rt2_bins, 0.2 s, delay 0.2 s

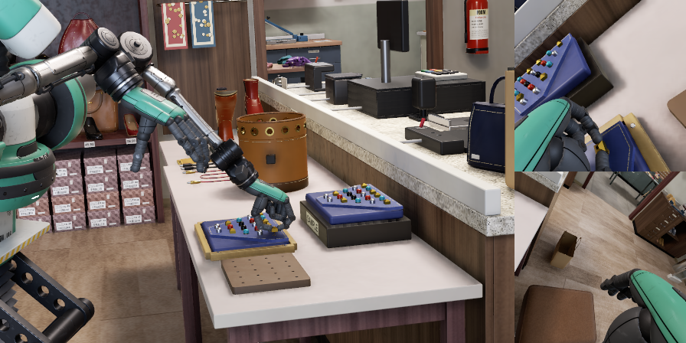R 409 -126 327, 0 0 -100, 100 0 0, 96, tips 15 -12 123, 21 106 124, 4 106 125, -13 107 122, -28 104 102. L 489 476 39, -1 -1 -100, -95 -32 1, 3, tips 18 -33 106, 18 -58 108, 7 -45 63, -10 -43 56, -22 -42 51. Camera 790 -1491 590, -16 97 -20, 99 16 -6

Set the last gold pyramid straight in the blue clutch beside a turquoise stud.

0 128 128 128 128 128 128 0 128 128 128 128 128 128 128 128 128 128 128 128 128 128 128 128 128 125 128 128 128 255 128 128 128 128 128 128 128 128 128 128 128 128 128 128 128
